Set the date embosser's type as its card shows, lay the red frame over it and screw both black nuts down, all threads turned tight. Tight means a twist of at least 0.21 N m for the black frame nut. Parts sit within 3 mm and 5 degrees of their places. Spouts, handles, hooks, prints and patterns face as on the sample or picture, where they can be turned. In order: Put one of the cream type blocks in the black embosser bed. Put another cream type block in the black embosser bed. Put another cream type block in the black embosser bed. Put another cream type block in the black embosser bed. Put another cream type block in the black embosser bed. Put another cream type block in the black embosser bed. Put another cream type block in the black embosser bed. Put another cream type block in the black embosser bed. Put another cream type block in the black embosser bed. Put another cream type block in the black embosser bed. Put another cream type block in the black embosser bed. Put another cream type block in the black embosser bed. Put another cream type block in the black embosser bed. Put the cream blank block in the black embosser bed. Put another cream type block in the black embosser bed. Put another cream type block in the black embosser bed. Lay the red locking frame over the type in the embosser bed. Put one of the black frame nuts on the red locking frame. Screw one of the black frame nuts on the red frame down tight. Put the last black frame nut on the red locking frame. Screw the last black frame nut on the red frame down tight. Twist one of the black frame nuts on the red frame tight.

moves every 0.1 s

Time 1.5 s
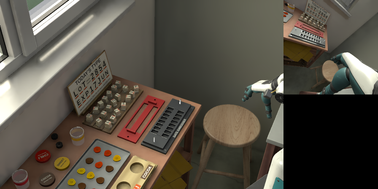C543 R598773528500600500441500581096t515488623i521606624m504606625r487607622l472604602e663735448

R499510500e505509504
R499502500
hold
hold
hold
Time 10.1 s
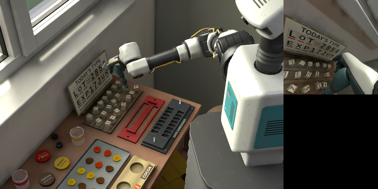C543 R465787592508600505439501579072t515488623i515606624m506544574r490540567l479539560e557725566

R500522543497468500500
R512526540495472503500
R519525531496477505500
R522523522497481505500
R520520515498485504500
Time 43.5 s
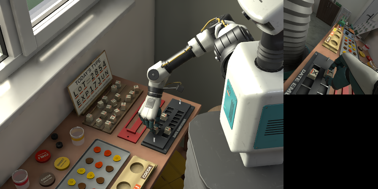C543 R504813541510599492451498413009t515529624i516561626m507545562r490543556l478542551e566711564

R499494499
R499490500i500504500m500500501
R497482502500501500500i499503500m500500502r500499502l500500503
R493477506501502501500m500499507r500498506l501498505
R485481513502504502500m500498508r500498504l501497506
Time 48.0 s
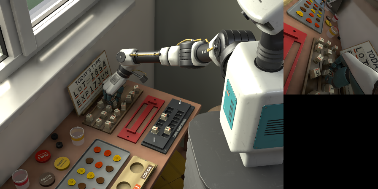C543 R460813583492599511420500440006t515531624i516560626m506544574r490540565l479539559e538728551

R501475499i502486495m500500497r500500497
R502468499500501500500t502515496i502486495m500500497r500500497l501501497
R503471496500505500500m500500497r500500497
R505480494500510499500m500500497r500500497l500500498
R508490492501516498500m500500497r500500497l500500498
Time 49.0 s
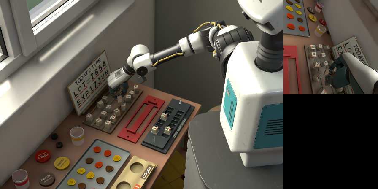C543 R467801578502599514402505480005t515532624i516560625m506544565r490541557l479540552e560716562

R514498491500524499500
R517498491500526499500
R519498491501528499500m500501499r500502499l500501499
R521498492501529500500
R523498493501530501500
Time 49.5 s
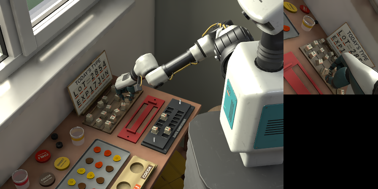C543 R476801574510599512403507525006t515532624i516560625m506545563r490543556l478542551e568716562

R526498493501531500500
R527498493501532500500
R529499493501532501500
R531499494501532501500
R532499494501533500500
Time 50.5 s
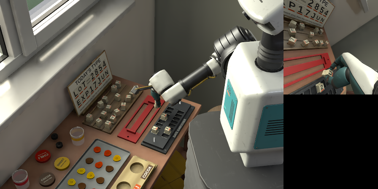C543 R509801567515599501485501599006t515532624i516560625m507545563r490543556l478542551e581723554

R538500493501535499500
R537500493501534499500
R534500493502531499500
R528503494501526499500
R519510496500518499500
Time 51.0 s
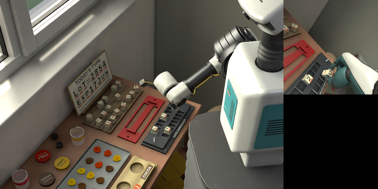C543 R527802564514599495540499592006t515532624i516560625m507545563r490543556l478542551e583720556

R510516498500510499500
R503516498500504499500
R500510498
R499504499
hold
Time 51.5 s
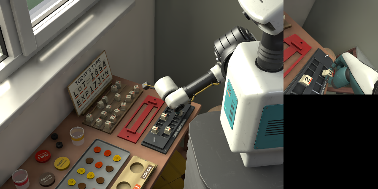C543 R530808564514599494548499588006t515532624i516560625m507545563r490543556l478542551e585728549

hold
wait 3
R498499499
hold
hold
hold
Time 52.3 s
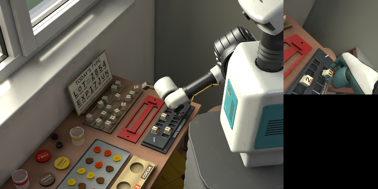C543 R530808564514599494548498588006t515532624i516560625m507545563r490543556l478542551e585728549

R500501499500501500500
R500503499500502500500
R499504499
R498504499
R499506499
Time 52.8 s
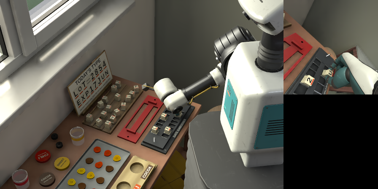C543 R530811564514599494549499587006t515532624i516560625m507545563r490543556l478542551e585730547

R500506499
R499506499
R499505499
R499503499
hold
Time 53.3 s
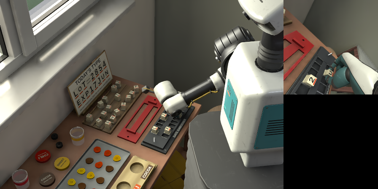C543 R530814564514599494549499587006t515532624i516560625m507545563r490543556l478542551e585734543

hold
Rt502511497i502489497
R500498499t501504499i501496499
Rt500499500i500501500
R500497499t500497500i499503500
R499494499t500495500i499505500
R499489500t500494500i499507500m500498503r500498504l500498503
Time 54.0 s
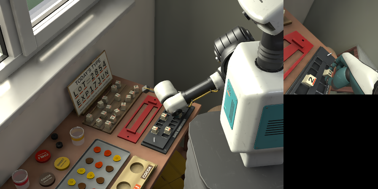C543 R530813564514599494549499587011t515529625i515563626m507545563r490543556l478542551e585733544

R495482502500498500500t500497500i500505500m500499504r500499504
R491477504500494500500m500499507r500498507l501498506
R481481510500488499500m500500504l501500504
R471490516499481498500r500500503l501500502
R461496521499476498500m500500502r500500502l500500502
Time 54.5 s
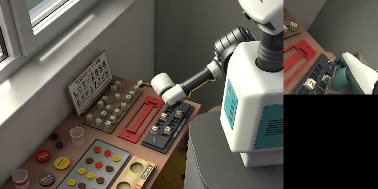C543 R523805568516599495535499594016t515525624i515568626m507544569r490541563l479540557e581726552

R456498524500472498500r500500502
R454498525500470499500m500500502l500500502
R454499525500470499500m500500502r500500502
R454498526500470499500m500500502
R454499526501470498500m500500502l501499501
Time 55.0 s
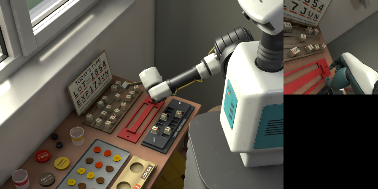C543 R501805582520598503485500599015t515526625i515568626m507543572r490540566l478540559e572729552

R454498526501469498500m500500502
R455499525501470499500
R455498526501470499500
R455499525501470499500
R455498525502470499500
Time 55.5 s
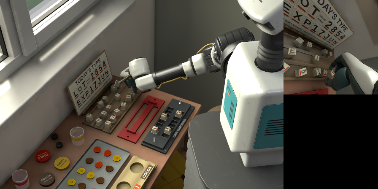C543 R478805596519597514437501578015t515526625i515568626m507543574r490540567l479539560e560732551

R457499524502470500500
R462502521501474500500
R469506517501479500500
R480508510501486500500
R490507505501492501500
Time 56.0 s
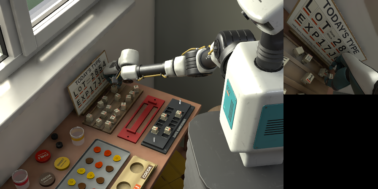C543 R460807607512597523411501546015t515526625i515568626m507543574r490540567l479539560e542735546

R497503501
R500500499
hold
hold
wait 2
R501498498
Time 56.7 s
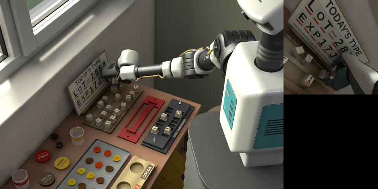C543 R459809607511597523410500544015t515526625i515568626m507543574r490540567l479539560e540735545

R502497498
hold
hold
hold
R500504499500499500500
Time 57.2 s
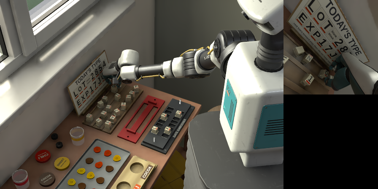C543 R459808607511597523410500544015t515526625i515568626m507543574r490540567l479539560e541735545

R499510498500498499500
R500512498
R500509498500499500500
hold
R501500499
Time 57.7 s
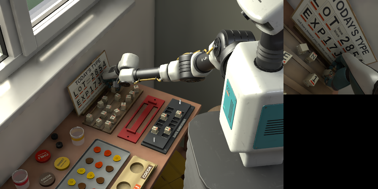C543 R459814607511597523409500542015t515526625i515568626m507543574r490540567l479539560e537737542

hold
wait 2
R500498498t500505500i500493500
R500499498
Rt500505500i500493500
R501499499t500505500i501493500
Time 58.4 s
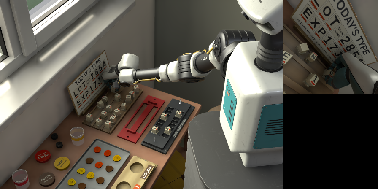C543 R459814607511597523409500542008t515529625i515563626m507543574r490540567l479539560e536737542

Rt500503499i501495498r500500499
R501497499t501508497i502490496m500500498r500500497l500501498
R501493499t501514495i502486494m500500497l500500497
R501486499t502515495m500500497r500500497
R501475498m500500497r500500497l501500497
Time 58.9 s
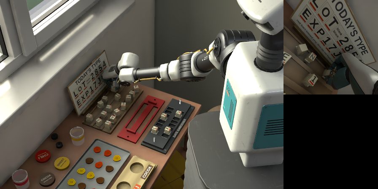C543 R459812607511597523409500542006t515530624i516560625m507544571r490540563l479539557e538736543

R503468497m500500497r500500497
R507471491t501514496m500500497r500500497l501501498
R513481484500501500500m500500497r500500497l500500498
R520490474
R526496466500501500500m500500497r500501497l500500498
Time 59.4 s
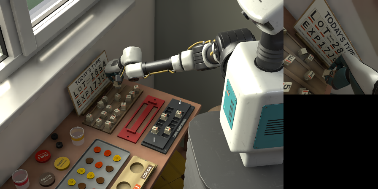C543 R462801603511597524410500543006t515531624i516560625m507544567r490540559l479540554e553730552

R530498460500501500500
R532499458500501500500m500500497l500501498
R532498457500501500500
R532499458500501500500m500501498r499501499l500501499
R531499458500501500500
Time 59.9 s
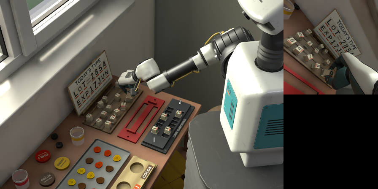C543 R479801581511596524410499544007t515531624i516560625m507544563r490541557l478541551e571722557

R532499458500502500500
R532499458t502514496r500501499l500501500
R531499458
R531499459500501499500
R530499459
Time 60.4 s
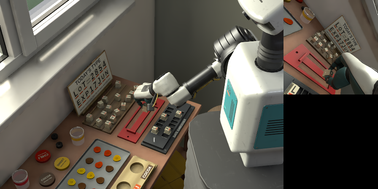C543 R496801559511596524411499546007t515531624i516560625m507545563r490543556l478542551e585723552

R527501463500501500500
R522503468500501500500
R515510479
R508516487
R503516494
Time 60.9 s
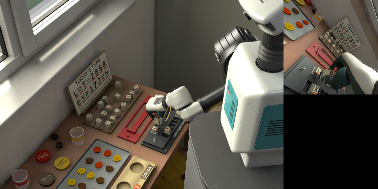C543 R506804546511596524412498547007t515531624i516560625m507545563r490543556l478542551e598733535

R500511497
R499505499
R499501499
hold
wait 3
R498499500
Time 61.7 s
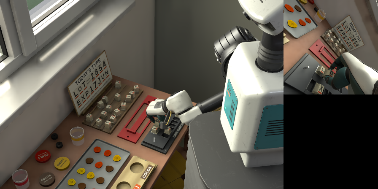C543 R507808545512596524412499547007t515531624i516560625m507545563r490543556l478542551e598736532

hold
R498499500
hold
hold
hold
R499501498
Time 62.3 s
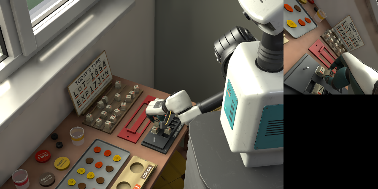C543 R506808546512596524412499547007t515531624i516560625m507545563r490543556l478542551e598736532

R499503497500499500500
R499505498
R499505499
R499506499
R500506498
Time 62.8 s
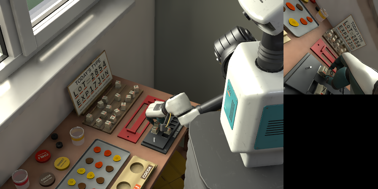C543 R506812545511596524411499547007t515531624i516560625m507545563r490543556l478542551e597737530

R500506499
R499505499
R499503499
hold
R499499499
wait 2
Rt501507498i501493498
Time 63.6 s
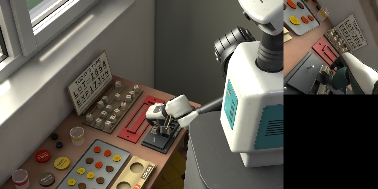C543 R506814545511596524411499547007t515531624i516560625m507545563r490543556l478542551e597739528

R499498499t501500500i500499500
Rt500498500i500502500
R500497499t500496500i500504500
R500494499
R499490500
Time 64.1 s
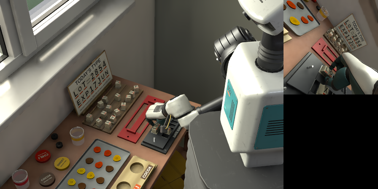C543 R506813545511596524412499547013t515527624i515564625m507545563r490543556l478542551e597738529

R496482503500499500500i500503500m500499505r500500503l501498502
R494476508500498500500m500498507r500499504l500499503
R487481518499496500500m499499508r500498507l501498506
R480490529498493500500r500499504
R473496538497491501500m499501504r500501503l500500502
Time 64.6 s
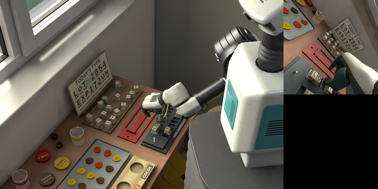C543 R503805551510597523410499543014t515526624i516567625m506543570r490541562l478540556e592727546

R470498542496490501500m500500502r500500502l500500502
R469498544496489501500m500500502r500500502
R468498545496489501500l501499502
R469498546497489501500r500499501
R470498545497490501500r500499501
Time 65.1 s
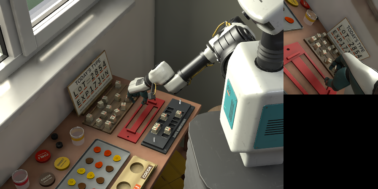C543 R486805576504598517403500523014t515526624i516568625m506543574r490541565l479539559e574713562

R474501538497491501500r500499501l500500501
R478505531498493501500
R486507519499495500500
R493506508499497500500
R498503502
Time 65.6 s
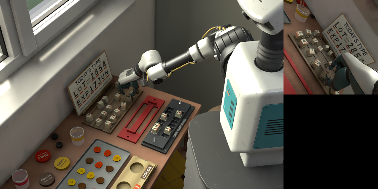C543 R476808590502599513401500512014t515526624i516568625m506543574r490540566l479539560e566719560

hold
hold
R500498498
hold
R500501498
R500506498501500500500
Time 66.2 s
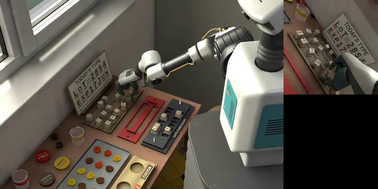C543 R476809590502599514401500512014t515526624i516568625m506543574r490540566l479539560e565721559

R500510498
R500511499
R500507499
hold
R500499498
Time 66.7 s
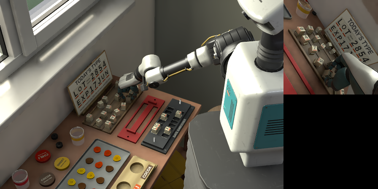C543 R476814590501599514401500512014t515526624i516568625m506543574r490540566l479539560e564726556

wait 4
R501498498
hold
R501498498
hold
hold
hold
Rt500504500i500495500
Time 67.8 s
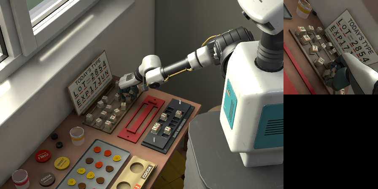C543 R476814590501599514401500512014t515526624i516567625m506543574r490540566l479539560e565726555

R500499499
Ri500495500
Rt500503500i500495500
Ri500494500
R501497498t500501500i500497499
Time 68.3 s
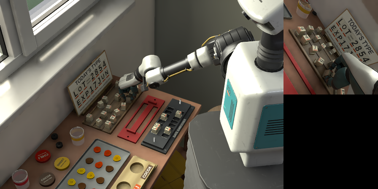C543 R476814590501599514401500512008t515529624i515561626m506543574r490540566l479539560e565726555

R501493498t500507498i501493497m500500499r500500499l500501498
R500487499t501513496i502488495m500500497r500500497l501500497
R500476499500499500500t501514496i502487496l501500497
R500468498500498499500t501514496i502487496m500500497r500500497l501501497
R501471491499495498500m500500497r500500497l501501497
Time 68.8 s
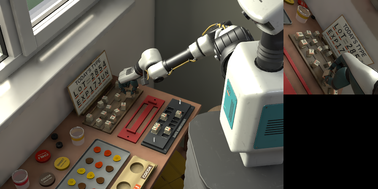C543 R476804590502599514401500510007t515530624i516560625m506544570r490540562l479540556e566717561

R502481484499490497500m500500497r500500497
R503490475498483496500m500500497r500500497l500500498
R503494469498477494500
R505496467498473493500m500500497r500501497l500500498
R505496468499471493500
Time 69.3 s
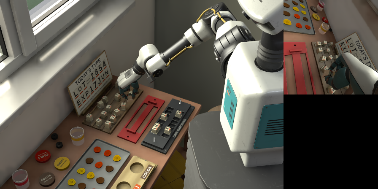C543 R478801577506599513404509474007t515530624i516560625m506544566r490540558l479540553e561702568

R506497472500470495500m500500497l500501498
R506497474500469496500
R508497478500468496500m500501498r499501499
R509496480500465497500
R510497482500463498500
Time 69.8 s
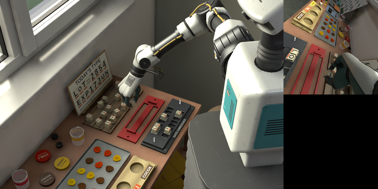C543 R481801566504598517433515427007t515530624i516560625m506545563r490541556l478541551e556698569

R513498484500459500500r500502499l500501500
R517498486499456501500
R520498488498453501500
R523499489497452501500
R526499489495451501500
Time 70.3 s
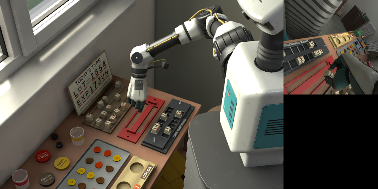C543 R490801559489599511506512401007t515530624i516560625m506545563r490543556l478542551e555704567

R530499488494450501500
R532500488494450500500
R532500487494451499500
R530501487494456497500
R526503489495464497500
